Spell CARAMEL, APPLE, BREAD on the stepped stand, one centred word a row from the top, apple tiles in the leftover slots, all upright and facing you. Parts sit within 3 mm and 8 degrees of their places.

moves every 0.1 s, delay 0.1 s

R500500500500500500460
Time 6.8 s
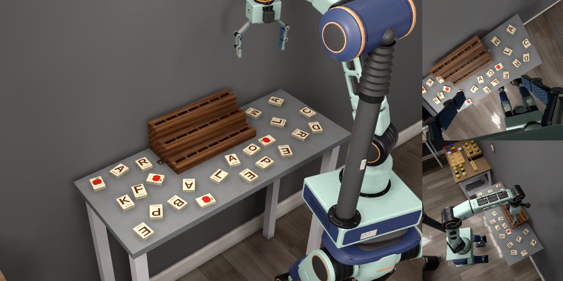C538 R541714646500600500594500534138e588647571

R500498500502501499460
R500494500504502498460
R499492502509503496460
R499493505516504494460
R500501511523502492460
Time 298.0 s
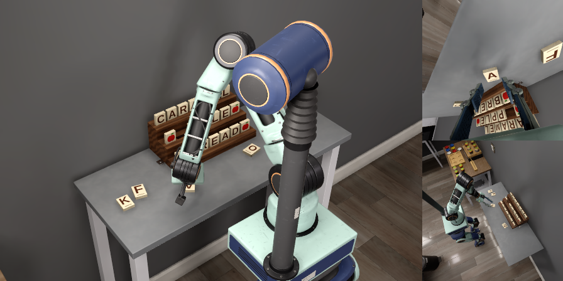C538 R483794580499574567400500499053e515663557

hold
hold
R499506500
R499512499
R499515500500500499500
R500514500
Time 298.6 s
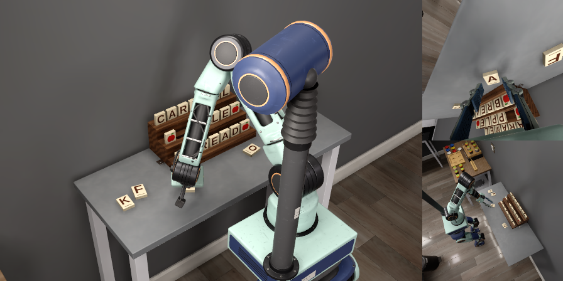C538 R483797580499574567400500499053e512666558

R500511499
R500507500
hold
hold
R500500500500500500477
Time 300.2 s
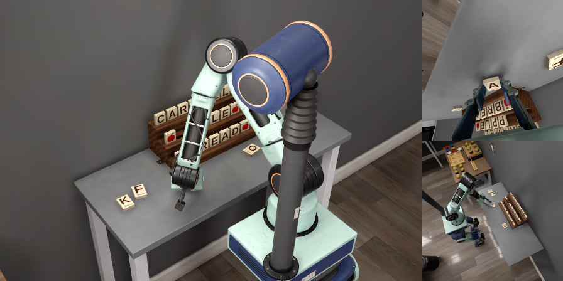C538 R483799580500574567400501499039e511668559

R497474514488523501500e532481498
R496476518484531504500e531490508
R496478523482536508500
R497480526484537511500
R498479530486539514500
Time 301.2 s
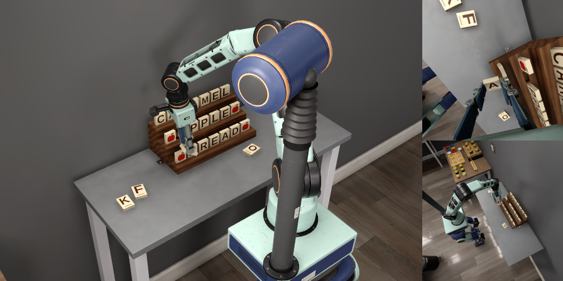C538 R481775604507599510463493593039e543659565

R501489525501536525500
R501491522503535526500
R502494517506534525500
R502497514508533525500
R500501510509530523500
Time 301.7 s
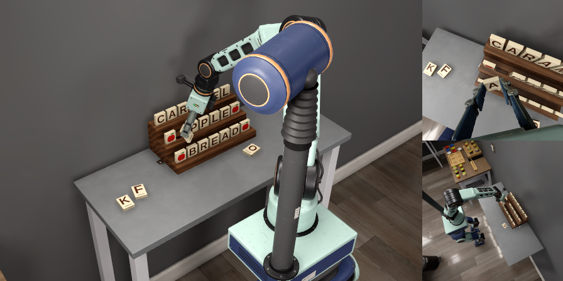C538 R482769617469593521533490594039e557652557

R499504506509527521500
R497506504509523518500e468494485
R498506504509520515500e471500496
R501509505506514509500e479504505
R499511503503506504500
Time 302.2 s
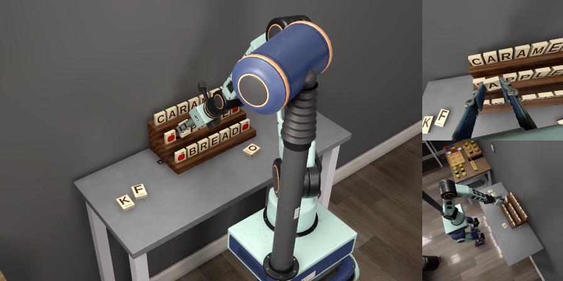C538 R481770621455573552573498568039e546648548

R498508501501502501500
hold
hold
R500500500
hold
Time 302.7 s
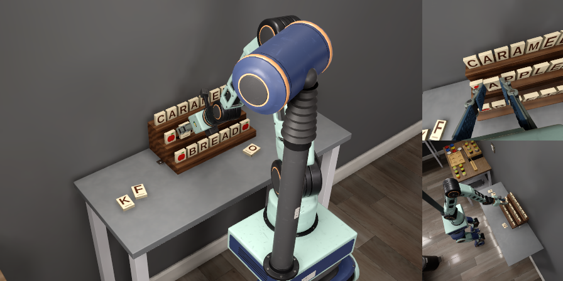C538 R481774623456567559580500560039e542650551

hold
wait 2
R500502500501500501500
R500503500
R500504500
R500505500
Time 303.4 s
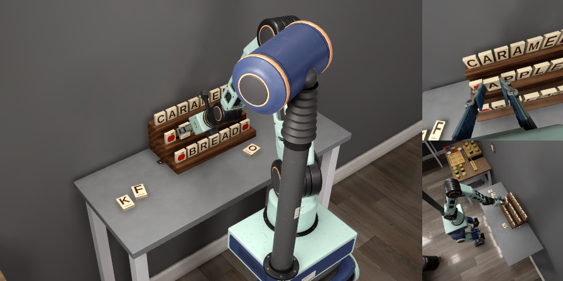C538 R481775623455566560580500560039e542651552

R500506500
R500505500
hold
hold
R500502500499500500514
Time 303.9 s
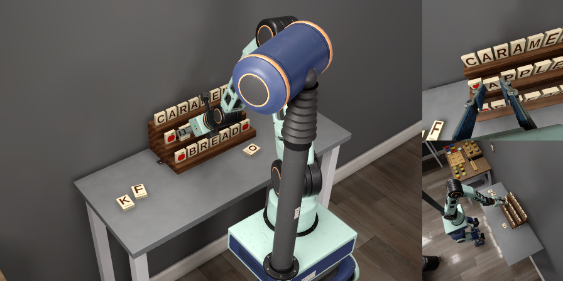C538 R481776623455566560580500560039e542652554

hold
R500500500500500500500
R500499500
hold
hold
hold
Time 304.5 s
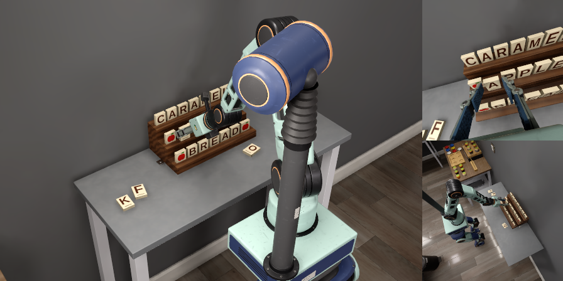C538 R481777623455567559580500560053e542652554

R502496497
R504491494499501500500
R507485491495504501500
R508481490489509503500
R506482494481517505500
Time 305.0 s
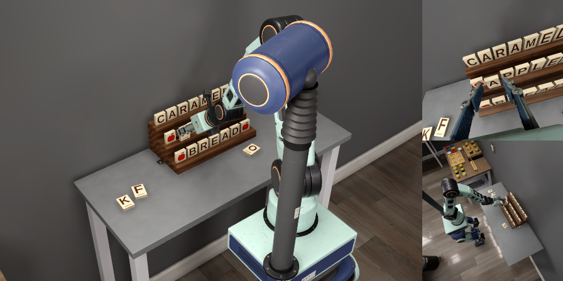C538 R483772620456569558582505557053e544649549

R501487499476522506473
R496491502477521505500
R496492503482518503500
R496493504483519502500e479502494
R495494506481524501500e479505502
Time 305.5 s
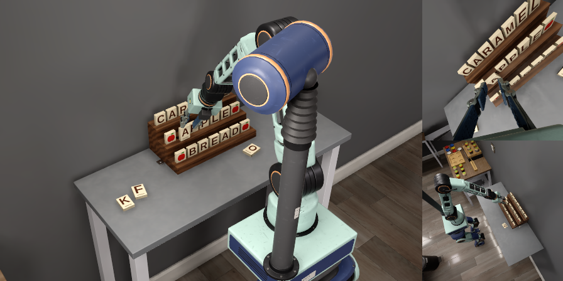C538 R483766620467584543594526521031e540645537

R495496509478529500500e474509510
R493497510478533499500
R493499510478535497500
R493501509480535495500
R494503508482533494500
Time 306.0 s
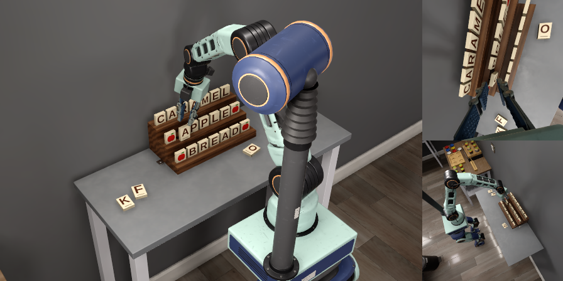C538 R479763624487598518586520453026e526651543

R495505505486527494500
R497506503491521495500
R499507502495513497500
R499507500498506498500
R500504500
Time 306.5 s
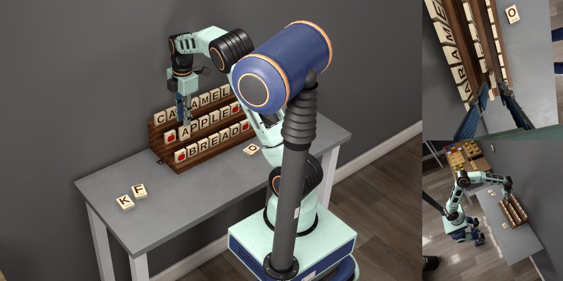C538 R477766627499600501562501421026e513662553

R500501500500500500500
hold
hold
hold
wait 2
R499505500500500501500
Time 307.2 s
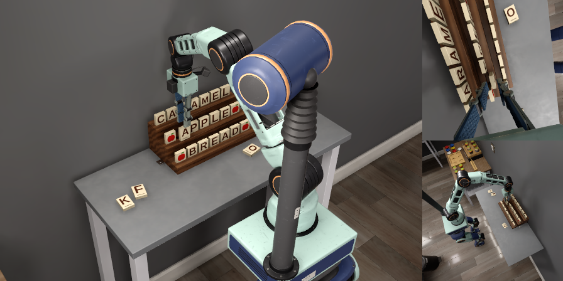C538 R477767627500600501561500420026e512663553

R499511500
R500514500
R500514500
R500511500
R500507500
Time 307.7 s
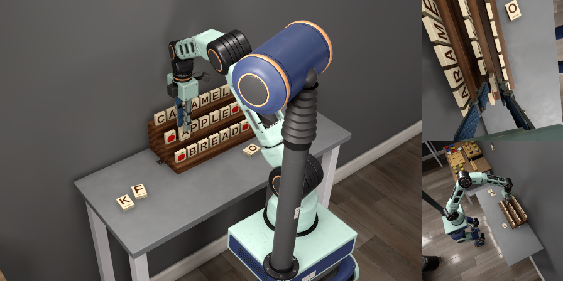C538 R477772627499600500561501420026e511664555

hold
hold
R500500500500500500474
R500500500
hold
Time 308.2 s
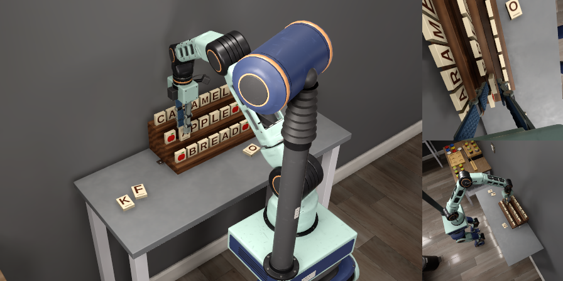C538 R477774627499600501561501420025e511665555

hold
hold
hold
hold
hold
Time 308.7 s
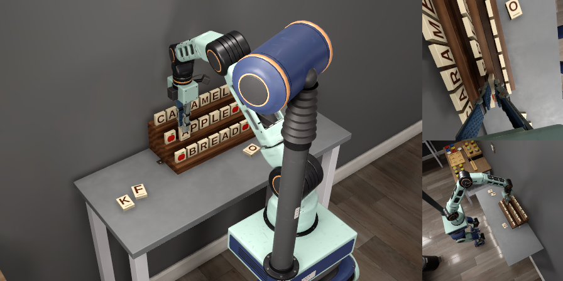C538 R477774627499600500561501420011e511665555

R499496501
R498492503
R495491507
R493493509
R494497507
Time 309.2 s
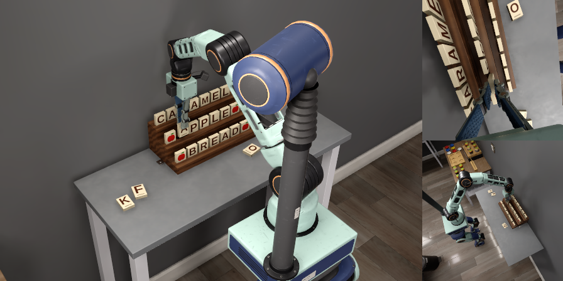C538 R476771629499600501561501420011e511665556

R497499504
R499500502500500501500
hold
hold
hold
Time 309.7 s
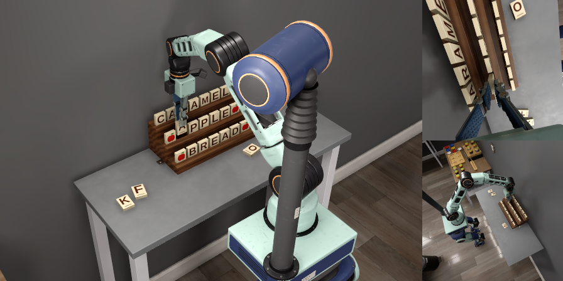C538 R475771630499600500561501421011e510667557

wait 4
R501502499501500501500
R501504499
R500504499
R500505500
R500506500
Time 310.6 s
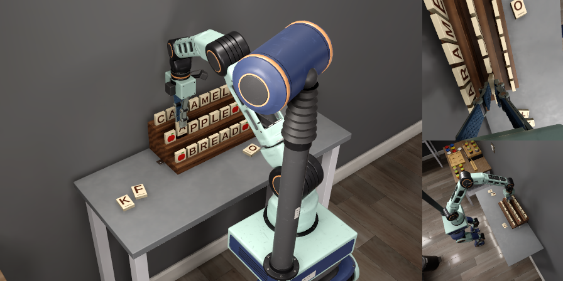C538 R475772630498600501561502421011e510666557

R500505500
R500505500
R500505500
R500504500
R500504500
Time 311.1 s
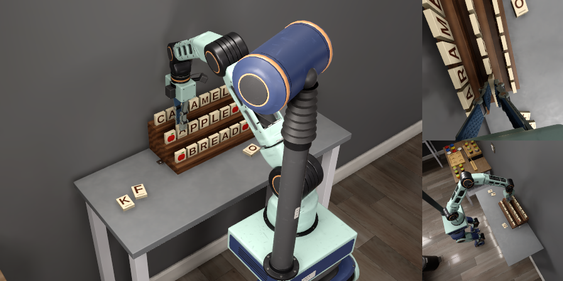C538 R475775630498600501561502421011e510667557

R500505500
R500505500
R499505500
R500504500
hold
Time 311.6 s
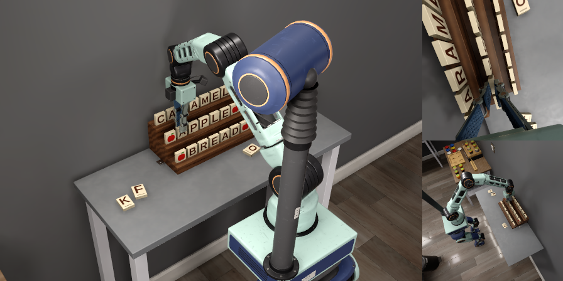C538 R475777630498600501561502421011e509668558

hold
hold
R499500500500500500511
hold
hold
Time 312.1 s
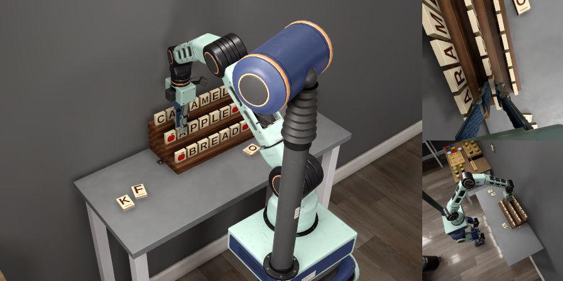C538 R474778630498600501561502421018e509668558

hold
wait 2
R501495500
R501487499
R504477494500496500500
R508470488500491500540
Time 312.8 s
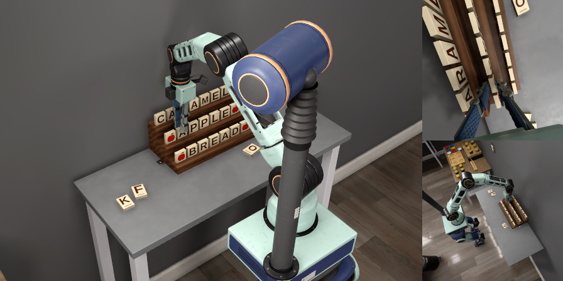C538 R475775630498600501561502421022e510667557

R517469476500485499540
R525471464500480499540
R529474457500478499540
R531477455500479499540
R531480454499479499540
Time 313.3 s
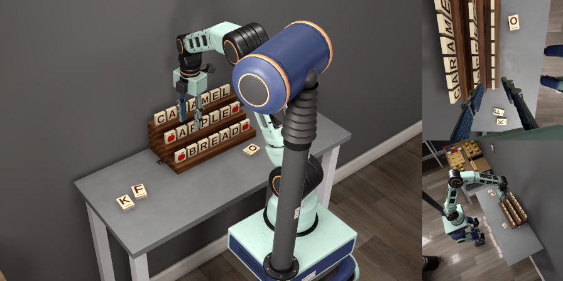C538 R485760615498600502581503441057e523653544

R531483454499479499529
R527488461499479499500
R522492469499479499500
R514498481499484499500
R507502490499490499500
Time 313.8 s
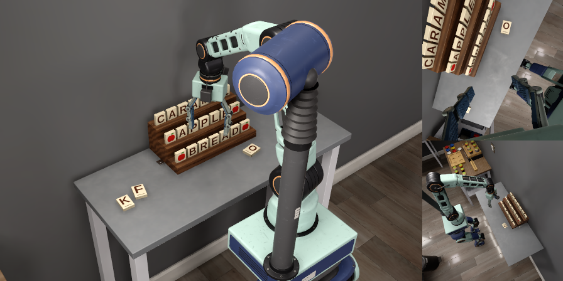C538 R500752593498600502597503477100e543642526

R502503496499495499500
hold
R500500500499500499500
hold
hold
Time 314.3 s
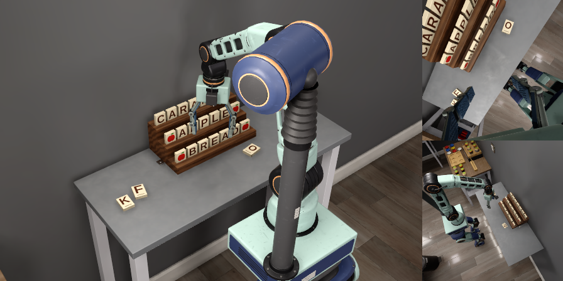C538 R502752591499600500599501487100e544642524

hold
hold
hold
hold
hold
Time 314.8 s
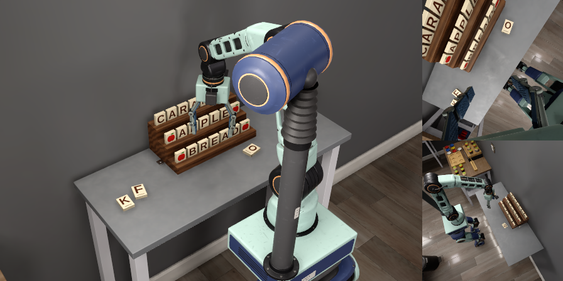C538 R502752591499600500599501487100e544642525

hold
hold
hold
